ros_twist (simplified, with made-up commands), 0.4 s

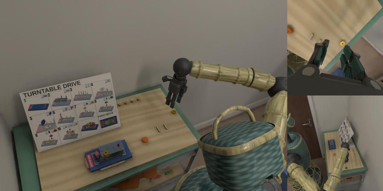R 637 -183 147, 0 1 -100, 43 -90 -1, 46. Camera -80 359 1059, 63 -32 -71, -37 -92 8

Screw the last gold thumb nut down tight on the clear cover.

twist: {linear: {x: 0.027, y: -0.073, z: -0.156}, angular: {x: 0.00, y: 0.00, z: 0.24}}
gripper: {position: 0.050}
